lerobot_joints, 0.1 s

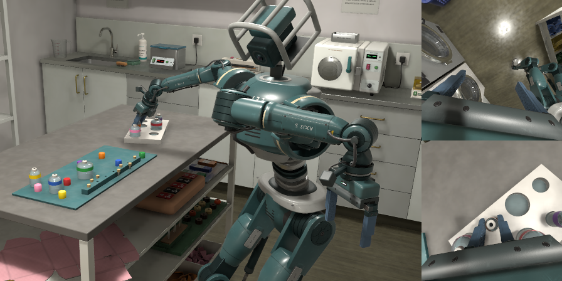R joints 76 109 -97 80 -98 44 31, 269 -774 55, 30 -40 -86, -79 -61 1, 27. L joints 109 13 79 112 70 89 53, 164 571 203, 0 0 -100, 0 -100 0, 110. Torso joints 385. Base. Camera 817 1320 706, -38 -87 -32, -92 39 4
{"right_j1.pos": 76.1, "right_j2.pos": 108.8, "right_j3.pos": -96.5, "right_j4.pos": 80.0, "right_j5.pos": -98.0, "right_j6.pos": 44.4, "right_j7.pos": 30.8, "right_grip.pos": 24, "left_j1.pos": 109.4, "left_j2.pos": 13.4, "left_j3.pos": 79.1, "left_j4.pos": 112.0, "left_j5.pos": 70.2, "left_j6.pos": 88.5, "left_j7.pos": 53.1, "left_grip.pos": 100, "t1.pos": 384.9, "forward.pos": 0.0, "left.pos": 0.0, "turn_left.pos": 0.0}

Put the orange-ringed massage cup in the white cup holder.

{"right_j1.pos": 76.1, "right_j2.pos": 108.8, "right_j3.pos": -96.8, "right_j4.pos": 79.9, "right_j5.pos": -97.8, "right_j6.pos": 44.2, "right_j7.pos": 30.8, "right_grip.pos": 13, "left_j1.pos": 109.4, "left_j2.pos": 13.3, "left_j3.pos": 79.1, "left_j4.pos": 112.0, "left_j5.pos": 70.2, "left_j6.pos": 88.5, "left_j7.pos": 53.1, "left_grip.pos": 100, "t1.pos": 384.9, "forward.pos": -0.1, "left.pos": -0.1, "turn_left.pos": 0.0}
